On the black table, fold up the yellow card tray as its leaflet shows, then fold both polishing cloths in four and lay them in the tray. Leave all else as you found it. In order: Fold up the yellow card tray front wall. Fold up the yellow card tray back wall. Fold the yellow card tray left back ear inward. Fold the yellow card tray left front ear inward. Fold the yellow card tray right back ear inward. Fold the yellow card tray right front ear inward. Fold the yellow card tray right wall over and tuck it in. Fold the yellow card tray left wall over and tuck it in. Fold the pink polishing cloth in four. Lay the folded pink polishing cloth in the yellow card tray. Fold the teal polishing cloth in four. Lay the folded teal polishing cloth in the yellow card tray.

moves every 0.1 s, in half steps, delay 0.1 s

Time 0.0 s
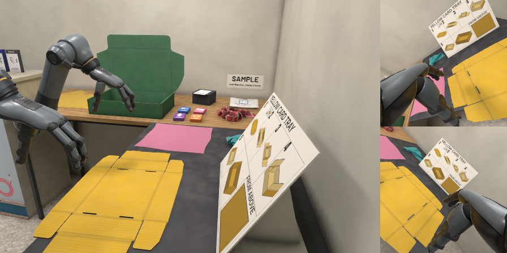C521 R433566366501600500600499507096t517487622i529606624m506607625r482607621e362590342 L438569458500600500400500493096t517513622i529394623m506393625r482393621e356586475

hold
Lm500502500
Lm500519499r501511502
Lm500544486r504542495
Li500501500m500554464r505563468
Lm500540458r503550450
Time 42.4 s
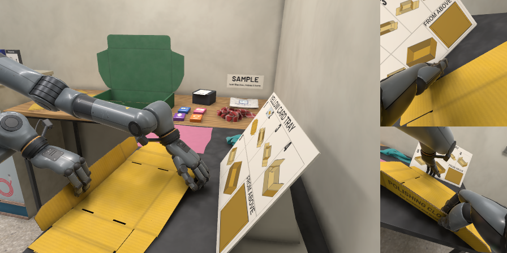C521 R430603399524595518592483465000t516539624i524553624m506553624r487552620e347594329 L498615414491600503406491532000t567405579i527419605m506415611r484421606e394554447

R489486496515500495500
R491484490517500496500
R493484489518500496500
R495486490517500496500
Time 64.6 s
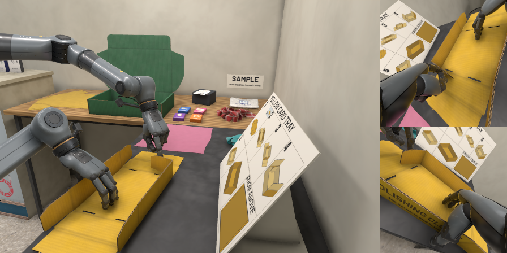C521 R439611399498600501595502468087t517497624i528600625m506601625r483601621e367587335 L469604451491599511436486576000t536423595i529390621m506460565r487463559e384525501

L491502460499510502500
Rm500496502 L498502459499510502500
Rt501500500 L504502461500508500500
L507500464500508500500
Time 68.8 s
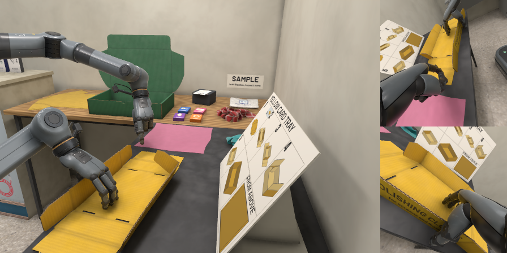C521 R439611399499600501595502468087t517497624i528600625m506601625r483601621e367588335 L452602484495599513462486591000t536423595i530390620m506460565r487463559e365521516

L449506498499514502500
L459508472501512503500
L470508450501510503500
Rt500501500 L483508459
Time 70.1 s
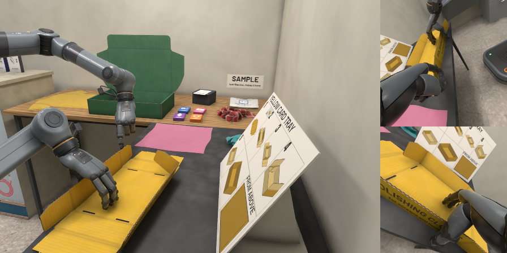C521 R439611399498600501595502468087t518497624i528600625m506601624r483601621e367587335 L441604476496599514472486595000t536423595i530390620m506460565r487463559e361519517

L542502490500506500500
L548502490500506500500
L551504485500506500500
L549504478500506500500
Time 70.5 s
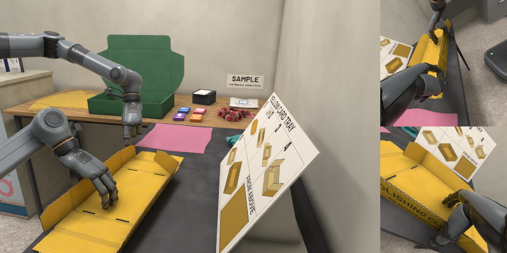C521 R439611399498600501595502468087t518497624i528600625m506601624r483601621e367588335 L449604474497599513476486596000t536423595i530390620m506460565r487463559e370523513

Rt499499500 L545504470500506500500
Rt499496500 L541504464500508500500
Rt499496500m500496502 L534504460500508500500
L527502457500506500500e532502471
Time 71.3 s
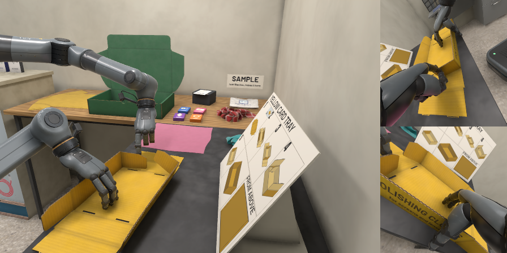C521 R439611399499600501595502468092t517492623i528600625m506601625r483601621e367587335 L461605457498599514486486598000t536423595i529390621m506460565r487463559e383528501

Rt500504501i500497500m500498500r501494500 L493502457500506500500
Rt500508502i500495501m500497500 L486502463500506500500
Ri500497501 L485502467500506500500
Rt500504501i500497500m500496501r500497500 L483502472500506500500
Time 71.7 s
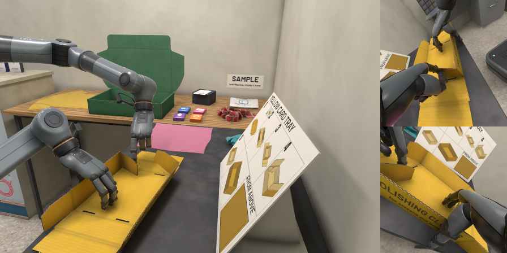C521 R439611399498600501595502468086t517496625i528597625m506601623r483595621e367587335 L459605449499599514491486599000t536423595i530390621m506460565r487463559e383528500

Rt501500500i500499500 L482500478499504502500
Rt500498499m500496501 L483502483499504502500
Rm500497501 L487502489
Rt500498499 L494502493500502500500
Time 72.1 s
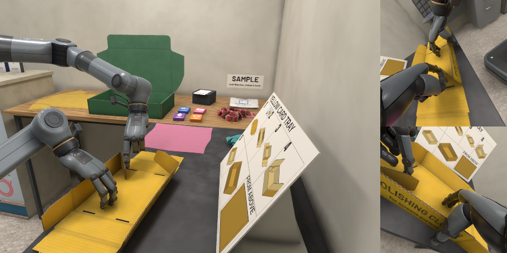C521 R439611399498600501595502468085t517497624i528596625m506601623r483593621e367587335 L455605444499599514494486599000t536423595i530390621m506460565r487463559e383528501

Rr500499500
Rt500499500
hold
Rt500499500 L504502501
L510502508502496501500
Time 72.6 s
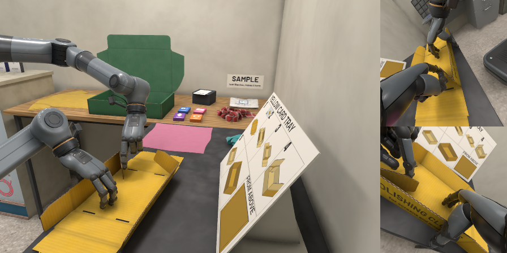C521 R439611399498600501595502468088t517494624i528597625m506601623r483592621e367587335 L455605444499599514495486599000t536423595i530390621m506460565r487463559e383528501

Ri500500499 L517500517502492501500e503492499
L522500527500488500500
L523498536500482500500
L518498543500478500500
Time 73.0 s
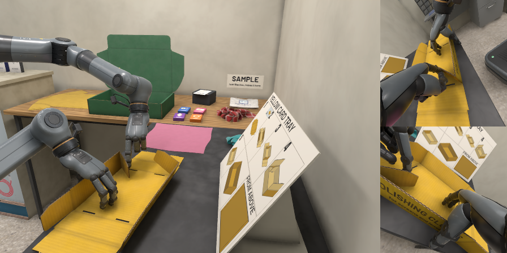C521 R439611399498600501595502469089t517494624i528597624m506601623r483592621e367588335 L458605448498599514488486598000t536423595i530390621m506460565r487463559e382527502

R497512497 L510494547500478500500
R496492499 L498490551500476500500
R494468500 L490484550500474500500
R494446500502498505500i500502501m500500501r500504500 L479474544500472500500
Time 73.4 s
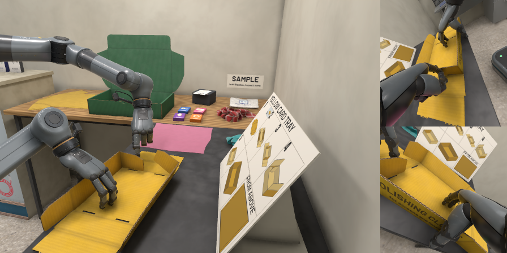C521 R438610399496600501595504468088t517494624i528597624m506599624r483592621e368588335 L459603459496599514471486595000t536423595i530390621m506460565r487463559e377524507

R493438495500494504500t500499500i500504501r499509500 L475466533500472500500e459464534
R495438485501490503500i500503500 L473472503497472497500e465464525
R498444476501488503500 L476480472495470496500e469476520
R503458469501488503500r500501500 L476486457493470495500e473480515
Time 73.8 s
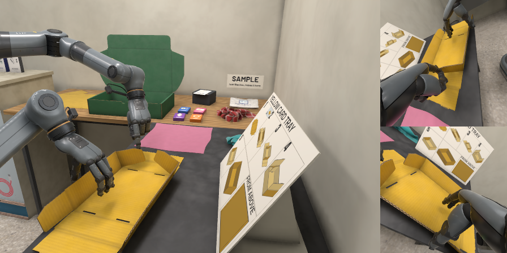C521 R437597397494600502596506474091t517493624i528600625m506600625r483600621e370586335 L454597462495599511451488586000t536423595i530390621m506460565r487463559e369518513

R506474468499488504500 L476486457491472495500e473486515
R513484464499486504500 L473486458491472495500e476490512
R523486462501486503500 L475484459494470493500
R530494456501488503500 L474486456494470493500
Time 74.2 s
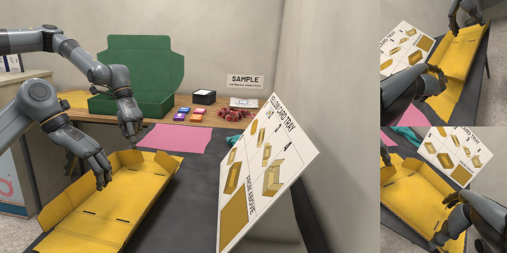C521 R439591390492600501598508483091t517493624i529600625m506600625r483601621e371585329 L449594453497600505433495574000t536423595i530390621m506460565r487463559e363515516

R538492450501488503500 L478486457491472495500
R545496444501488503500 L485492473
R546498447501488503500 L495498492498494499500
R530500464
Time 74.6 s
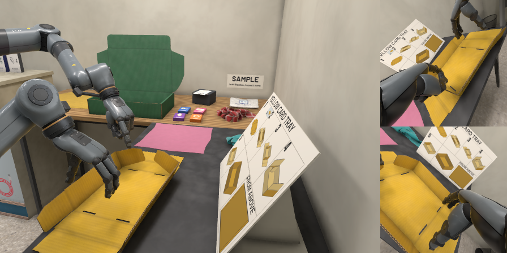C521 R447590379490599501599510493091t517493624i529600625m506600625r483601621e372583323 L445591446500600500423500563000t536423595i530390621m506460565r487463559e361515517

hold
L500500500
hold
hold
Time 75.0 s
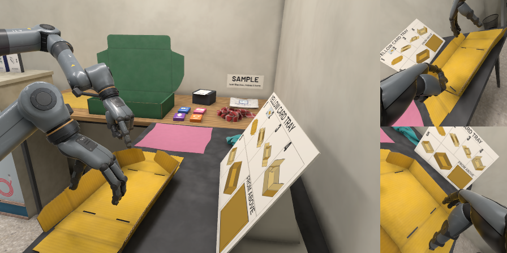C521 R449590376489599501599511495091t517493624i529600625m506600625r483601621e372582322 L445591446500600500422499563000t536423595i530390621m506460565r487463559e361516517

hold
hold
L498498499
hold
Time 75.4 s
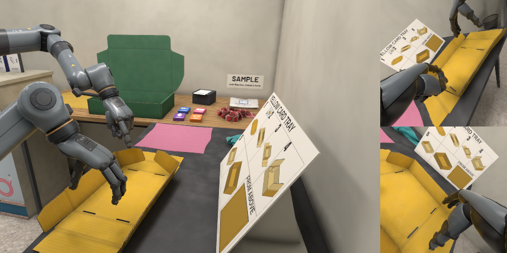C521 R449590376489599501599511495091t517493624i529600625m506600625r483601621e372582322 L445591446500600500422499563000t536423595i530390621m506460565r487463559e361515517

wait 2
Lt500502502i500501500m500500501
Lt498516516i500501501m500502511r500502505
R500498500 Lt493542528i500502502m500489540r501501526
Lt489567526i500503502m500458555r499472557
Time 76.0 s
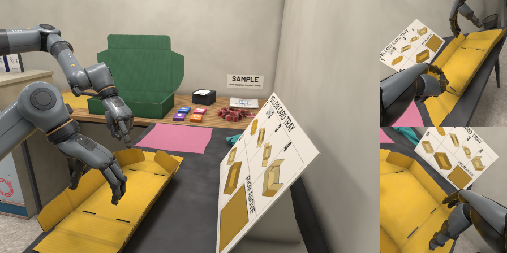C521 R449590376489599501599511494091t517493624i529600625m506600625r483601621e372582322 L445591446500600500422499563000t534439611i529390621m506462582r487466568e361515517

Lt486563514i500504502m500435544r496443555
Lt487550500m500446518r495438531
Lt492528496
Lt496514496m500490499r498483498
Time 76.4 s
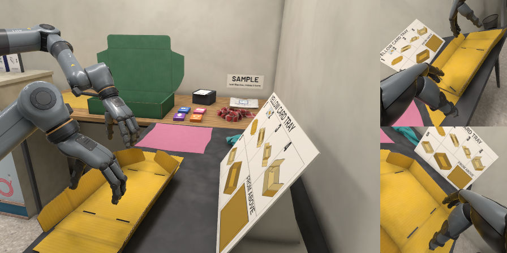C521 R449590376489599501599511494091t517493624i529600625m506600625r483601621e373582322 L445591446500600500422499563096t518508624i529394623m506397625r483404623e361515517

Lr499489498
hold
Rt517510502i501507498m500504500
Rt546535496i502519492m500514498r499508498
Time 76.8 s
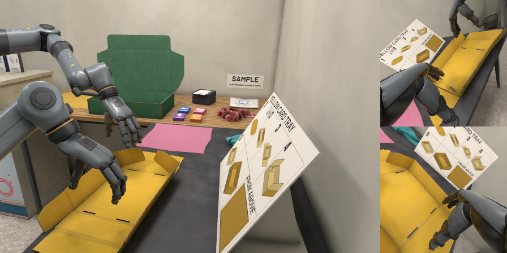C521 R449590376489599501599511494091t521495624i529602624m506601625r483601621e373582322 L445591446500600500422499563096t517513622i529394623m506393625r482394621e361515517

Rt557563479i504534480m500533491r498524492
Rt537580460i504532477m500540484r497532485
Rt499575456i502519484m500533482r497530481
Ri501507492m500516488r499514490
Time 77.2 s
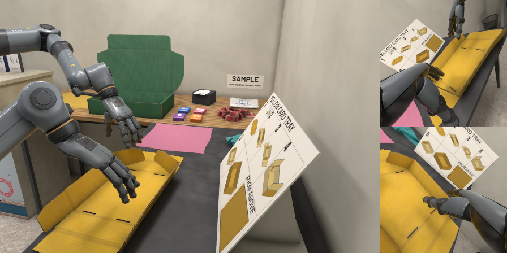C521 R450590376489599501599511494046t579580587i533639601m506645610r479634607e373582322 L445591446500600500422499563096t517513622i529394623m506393625r482394621e361515517

Ri500503496m500506494r499509492
Rt490505500i500499501m500494504r500503497
Rt493494509i499490510m500448521r503476515
Rt488487515i497476519m500402499r507422514
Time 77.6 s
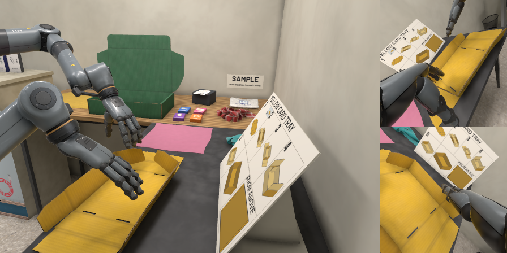C521 R449590376489599501599511494020t560598579i533638602m506633617r479635605e373582322 L445591446500600500422499563096t517513622i529394623m506393625r482394621e361515517

Rt480481515i497475517m500406457r508401474
Rt479484509m500447444r505431445
Rt487491504i499491504m500487465r501476448
Rt495495502
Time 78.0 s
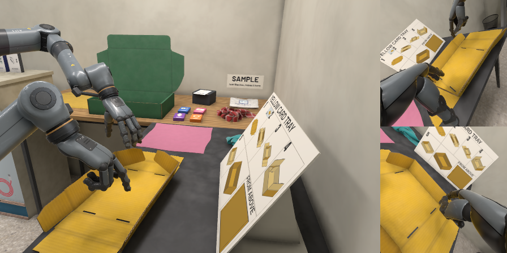C521 R449590376489599501599511494000t539580594i530613619m506540574r487538573e372582322 L445591446500600500422499563096t517513622i529394623m506393625r482394621e361515517

Rt497498501m500500494
Rm500501495
hold
hold
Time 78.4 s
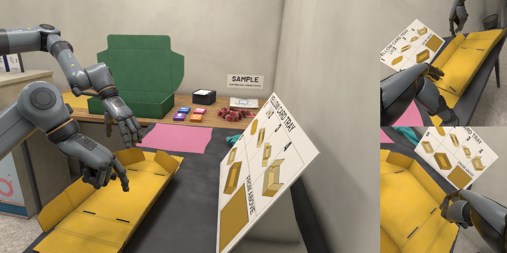C521 R449590376489599501599511494000t535577595i530611620m506540565r487538559e373582322 L445591446500600500422499563096t517513622i529394623m506393625r482394621e361515517

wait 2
R509500482500498500500e502494484 L490500488499494497500t500495501i500504501m500501499r500501500
R518500464500496500500 L479500475496488494500t500487502i499510501m500506500r501506500
R521498456499494502500 L474500467496486492500t500483502i499515501m500512500r501512500
R518500458 L477500466496486492500t500486500i499512500m500513500r501511500
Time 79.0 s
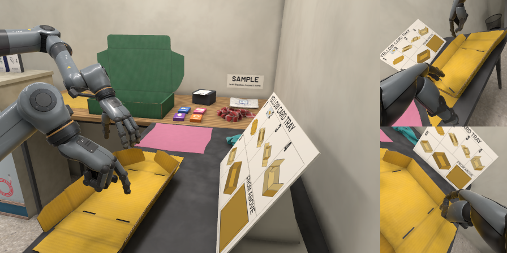C521 R452590371489599500599511497000t535577595i530611620m506540565r487538559e373581319 L442591442502600499419503558088t517504623i528402625m506397624r482398621e359518518

R519500462502496501500 L478502466496486494500t500489500i499511500m500512500r501511500
R519500462502496501500 L480504469496486494500t500489500i499512500m500512500r501512500
R518500464499494502500 L482502468496486492500t500486500i499512500m500512500r501512500
R517500466499494502500 L484502468496486492500t500494500i499511500m500512500r501512500
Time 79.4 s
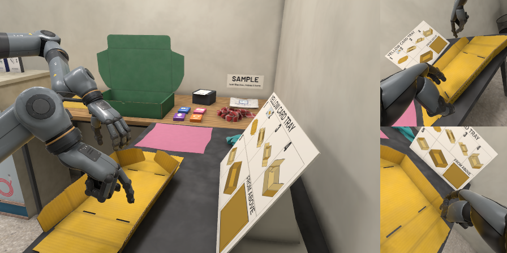C521 R456590363488599500599512500000t535577595i530611620m506540565r487538559e372580315 L438591435508600497413508549056t517488624i527418625m506414625r484414621e359524518

R516498468500496500500 L486504469496486492500t500497500i500505500m500511500r501511500
R515500471499496502500 L488504470496484494500t500498500i500503500m500505500r500505500
R514500473499496502500 L490506470496484494500m500503500r500504500
R514500475500494500500 L495506473496486492500t500501500
